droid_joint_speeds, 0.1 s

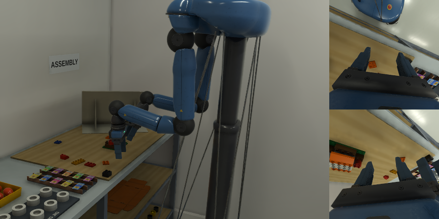R joints -42 -7 112 -1 -80 2, 381 53 119, 32 27 -91, -64 77 0, 58. L joints 3 -12 115 4 -108 10, 338 215 91, -9 -7 -99, -21 98 -5, 69. Torso joints 797. Base. Camera -324 1533 690, 32 -92 -25, -94 -34 6

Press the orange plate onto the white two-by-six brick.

[-0.20, 0.79, -0.82, 0.00, -0.53, 0.27, 0.58, 0.47, -0.43, 0.33, -0.19, 0.34, -0.36, 0.26, 0.000, 0.000, 0.000, 0.00]
